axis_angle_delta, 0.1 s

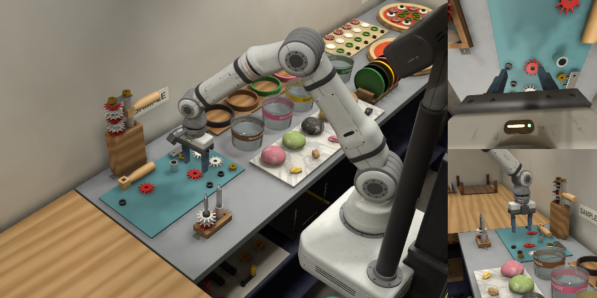R 560 195 86, -1 0 -100, 100 7 -1, 62. Base. Camera -379 1094 1190, 53 -58 -63, -74 -68 0

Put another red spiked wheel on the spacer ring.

position: 2.5 -1.9 -1.7; rotation: -0.39 -0.29 0.87 0.5
base: 0.0 0.0 0.0
